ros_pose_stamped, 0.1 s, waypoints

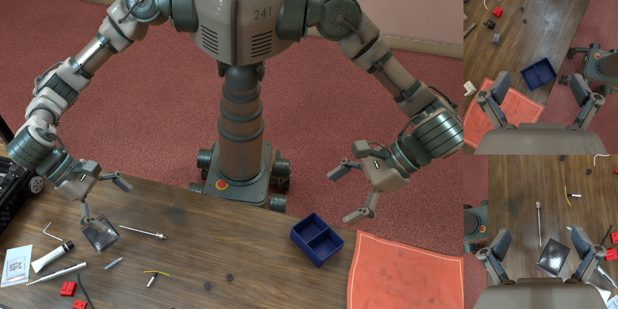R 509 -201 97, 9 67 -74, 99 -15 -1, 96. L 458 261 174, 20 -61 -76, -97 -26 -4, 96. Base. Camera 890 120 793, -64 -11 -76, -16 99 -1
right_pose: {position: {x: 0.5092, y: -0.2010, z: 0.0969}, orientation: {x: -0.710, y: -0.605, z: -0.270, w: 0.239}}
right_gripper: {position: 0.0960}
left_pose: {position: {x: 0.4584, y: 0.2613, z: 0.1743}, orientation: {x: 0.741, y: -0.578, z: 0.283, w: 0.193}}
left_gripper: {position: 0.0960}
base: {forward: 0.0000, left: 0.0000, turn_left: 0.000}

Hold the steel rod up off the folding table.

right_pose: {position: {x: 0.5123, y: -0.2045, z: 0.0834}, orientation: {x: -0.712, y: -0.611, z: -0.260, w: 0.229}}
left_pose: {position: {x: 0.4599, y: 0.2534, z: 0.1602}, orientation: {x: 0.735, y: -0.592, z: 0.261, w: 0.204}}
base: {forward: 0.0001, left: 0.0000, turn_left: 0.000}
